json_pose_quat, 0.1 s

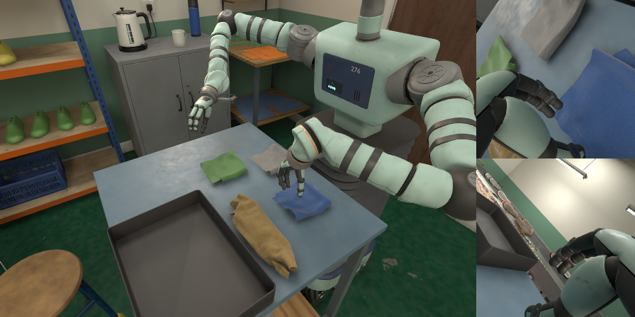R 545 -179 142, 47 36 -81, 63 50 59, 50, tips 13 8 105, 18 70 105, 4 71 105. L 413 132 65, 2 27 -96, 6 96 27, 44, tips 13 -11 105, 18 -68 106, 3 -68 105. Base. Camera 818 509 576, -41 -68 -60, -85 53 -1
{"right": {"position": [0.545, -0.179, 0.142], "rotation": [0.138, 0.415, 0.855, 0.278], "gripper": 0.050, "thumb": [0.013, 0.008, 0.105], "index": [0.018, 0.070, 0.105], "middle": [0.004, 0.071, 0.105]}, "left": {"position": [0.413, 0.132, 0.065], "rotation": [0.004, 0.030, 0.990, 0.135], "gripper": 0.044, "thumb": [0.013, -0.011, 0.105], "index": [0.018, -0.068, 0.106], "middle": [0.003, -0.068, 0.105]}, "base": [0.000, 0.000, 0.000]}

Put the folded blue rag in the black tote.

{"right": {"position": [0.544, -0.179, 0.142], "rotation": [0.138, 0.415, 0.856, 0.277], "gripper": 0.049, "middle": [0.004, 0.070, 0.105]}, "left": {"position": [0.395, 0.147, 0.062], "rotation": [0.002, 0.039, 0.996, 0.074], "thumb": [0.013, -0.010, 0.105], "index": [0.018, -0.067, 0.106], "middle": [0.003, -0.068, 0.106]}}
